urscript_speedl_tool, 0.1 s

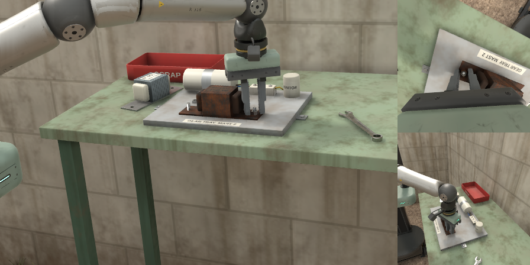R 83 476 1328, 0 100 0, -100 0 -8, 20. Camera 1388, -3 37 93, 100 8 0

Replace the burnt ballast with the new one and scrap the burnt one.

speedl(in_tool([0.004, 0.001, -0.004, 0.01, 0.00, 2.17]), a=5)
rq_move(208)
